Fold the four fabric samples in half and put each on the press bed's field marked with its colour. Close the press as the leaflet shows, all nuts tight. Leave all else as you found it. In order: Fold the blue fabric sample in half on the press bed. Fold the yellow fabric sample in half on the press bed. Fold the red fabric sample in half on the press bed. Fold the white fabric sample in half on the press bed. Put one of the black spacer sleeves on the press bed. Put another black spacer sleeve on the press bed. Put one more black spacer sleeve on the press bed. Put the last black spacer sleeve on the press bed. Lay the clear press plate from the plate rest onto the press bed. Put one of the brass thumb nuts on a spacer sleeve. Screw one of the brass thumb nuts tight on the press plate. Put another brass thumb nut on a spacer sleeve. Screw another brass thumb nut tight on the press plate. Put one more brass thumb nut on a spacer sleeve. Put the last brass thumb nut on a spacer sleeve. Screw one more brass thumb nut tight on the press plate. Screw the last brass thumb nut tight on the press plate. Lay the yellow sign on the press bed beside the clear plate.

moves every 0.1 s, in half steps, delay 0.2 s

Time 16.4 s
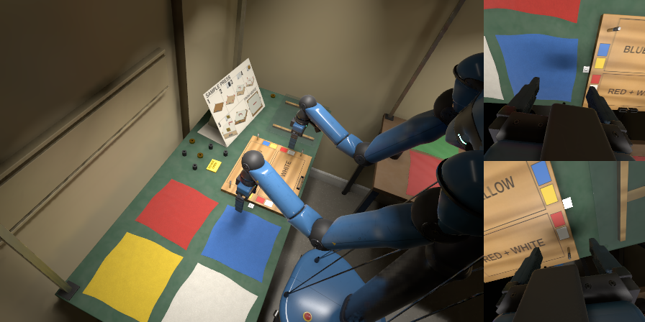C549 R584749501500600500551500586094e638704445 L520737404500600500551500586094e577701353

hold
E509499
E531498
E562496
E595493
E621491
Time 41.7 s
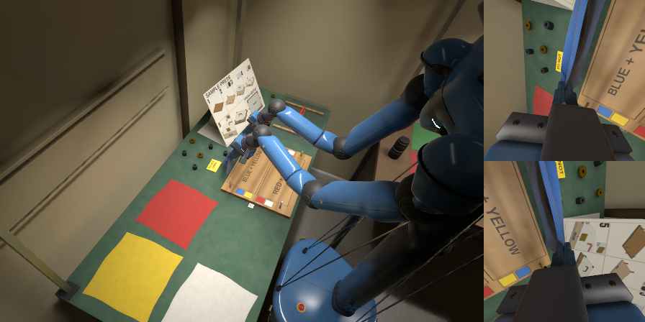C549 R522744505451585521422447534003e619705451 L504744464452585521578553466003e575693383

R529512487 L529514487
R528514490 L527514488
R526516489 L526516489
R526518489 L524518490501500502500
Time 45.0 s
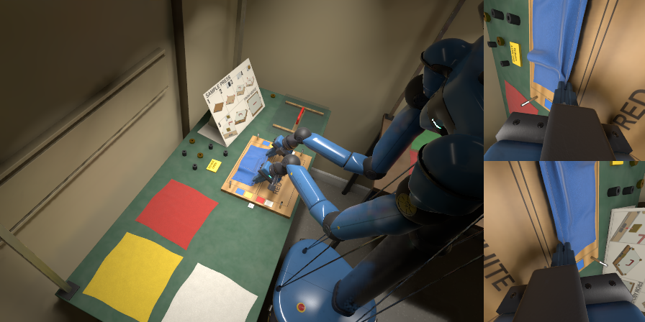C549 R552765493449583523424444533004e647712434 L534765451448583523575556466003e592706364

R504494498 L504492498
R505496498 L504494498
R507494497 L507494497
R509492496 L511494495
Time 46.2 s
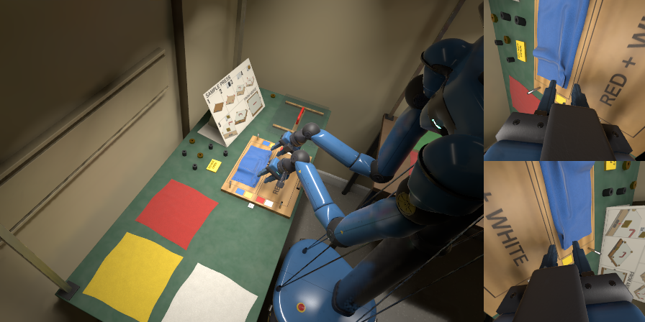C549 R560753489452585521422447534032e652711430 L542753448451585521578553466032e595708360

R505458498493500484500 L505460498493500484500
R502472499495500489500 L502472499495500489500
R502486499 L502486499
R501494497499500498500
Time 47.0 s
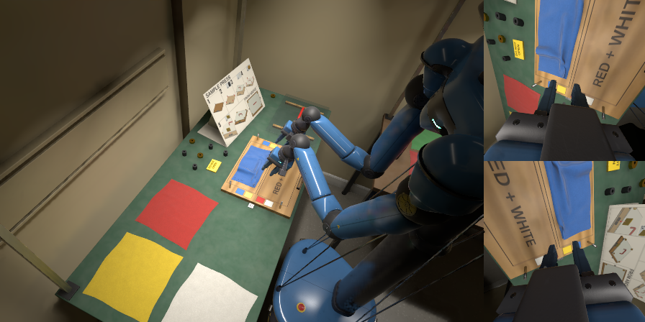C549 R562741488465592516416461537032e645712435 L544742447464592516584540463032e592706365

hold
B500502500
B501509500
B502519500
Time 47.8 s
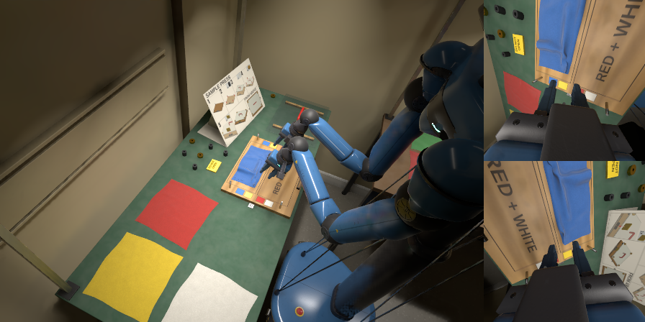C549 R557742480464592515416461537032e639712424 L540742439463592515584540463032e586706354

B505558500
B506561500
B506563500
B506564500
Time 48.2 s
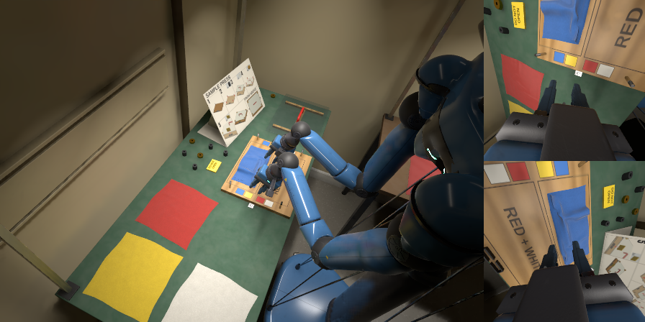C549 R545742458464592516416461537032e626712402 L527742417464592515584540463032e574706331

B506563500
B506560501
B505555501
B504548500
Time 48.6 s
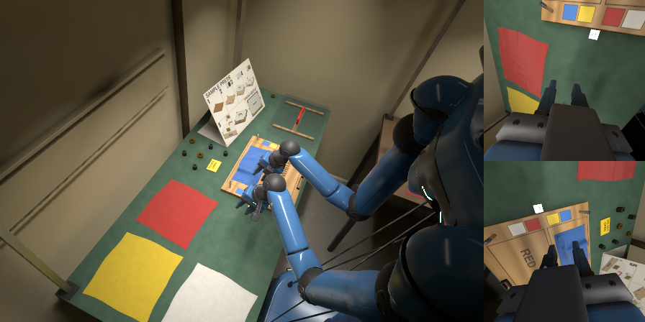C549 R531742433465592516416461537032e613712378 L513742392464592516584540463032e560706307

R503500503 B504540500
B503532500
B502524500
B501514500
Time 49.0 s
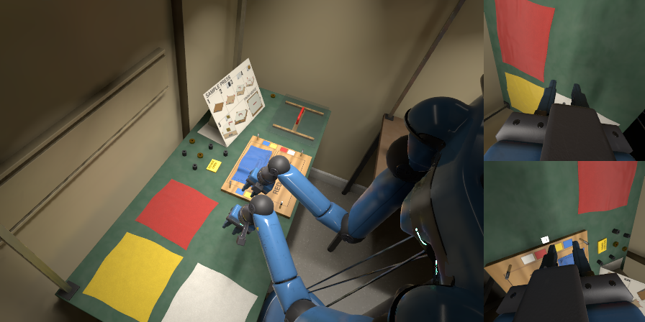C549 R520741413465592516415461537032e604712361 L502742372464592516584540463032e551706291

hold
hold
B500501500
B500502500
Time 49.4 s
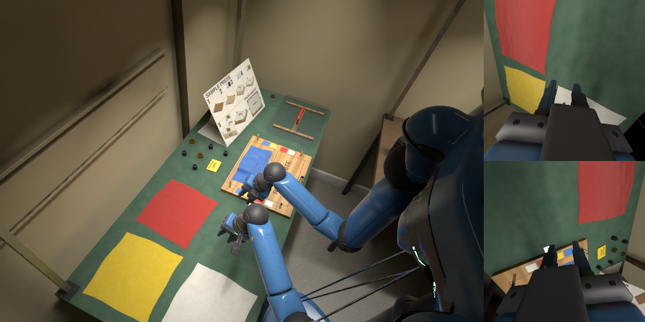C549 R518741410465592516415461537032e602712358 L501742369464592516584540463032e549706287

B501503500
B501505500
B500506500
B500506500
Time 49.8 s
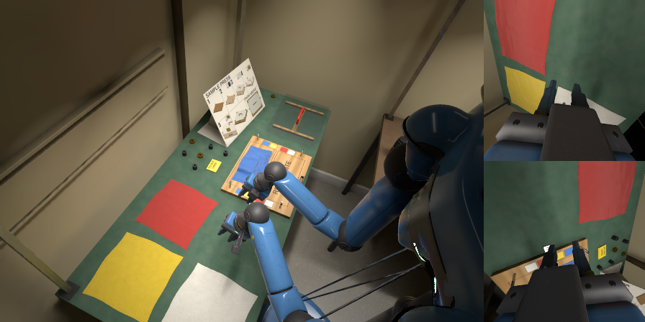C549 R518742410464592516416461537032e601712357 L500742369463592515584540463032e549706286

B501506500
B501507500
B501508500
B501509500
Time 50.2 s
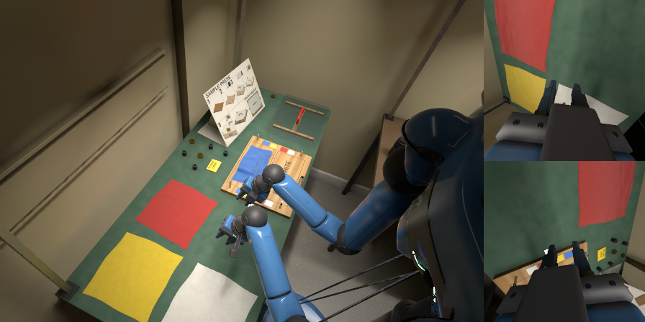C549 R517742407464592516416461537032e600712354 L499742366464592515584540463032e547706284

B501509500
B501509500
B501510500
B501510500
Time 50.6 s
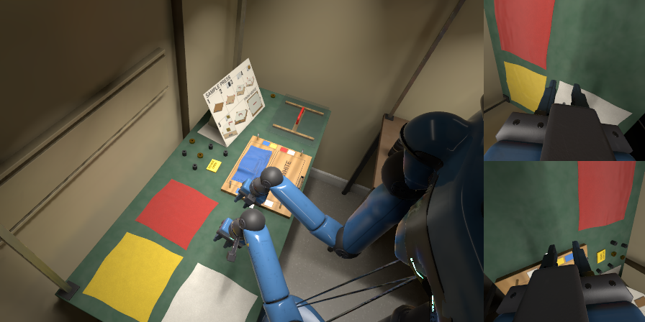C549 R515742404465592516416461537032e598712351 L497742363464592516584540463032e545706280

B501510500
B501510500
B501511500
B501511500
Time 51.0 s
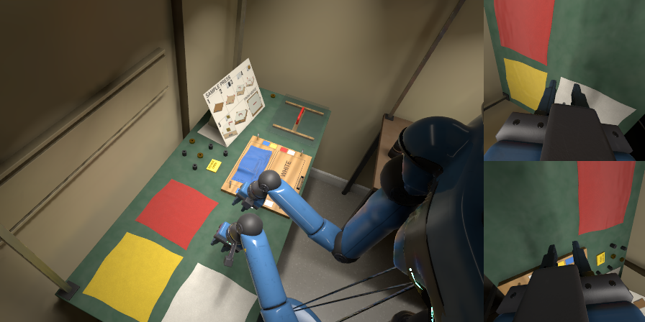C549 R513742400464592516416461537032e596712347 L495742359464592515584540463032e543706276

B501510500
B501510500
B501510500
B501510500
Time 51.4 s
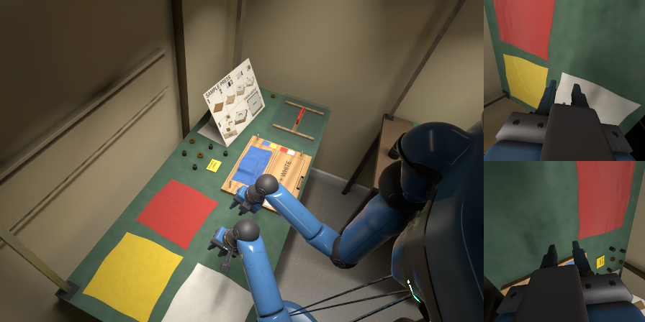C549 R510742396465592516416461537032e593712343 L492742355464592516584540463032e541706272

B500509500
B500508500
B501508500
B501508500
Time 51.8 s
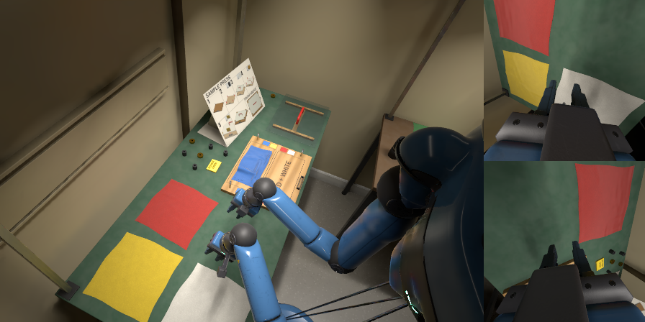C549 R508742392465592516416461537032e592712339 L490742351464592516584540463032e539706269

B501507500
B501506500
B500505500
B500504500
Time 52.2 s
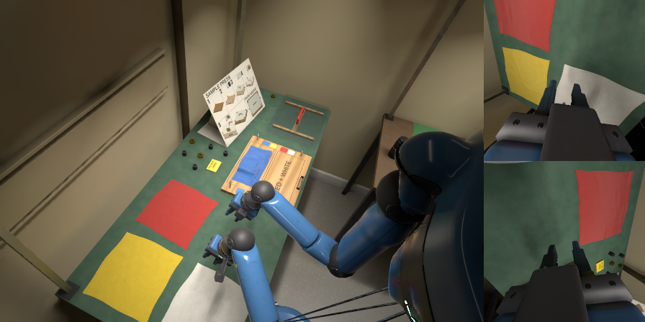C549 R507742389464592516416461537032e590712336 L489742348464592516584540463032e537706266

B500503500
B500503500
hold
hold
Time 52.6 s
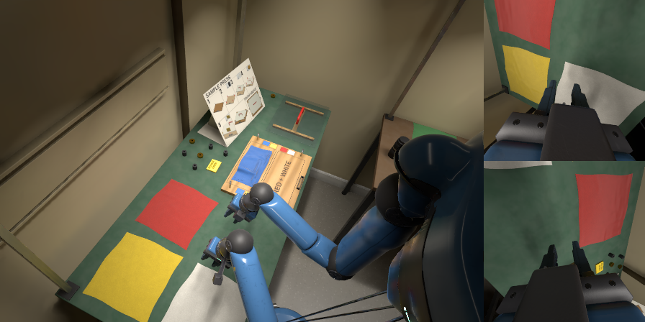C549 R506742388464592516416461537032e589712335 L488742346464592515584540463032e537706264

hold
hold
hold
hold
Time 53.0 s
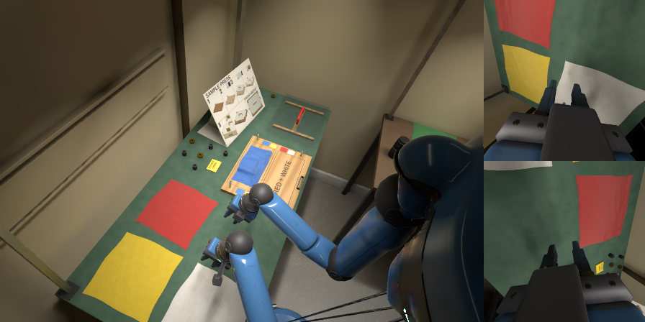C549 R506742387465592516416461537032e589712335 L488742346464592516584540463032e537706264

hold
hold
hold
hold
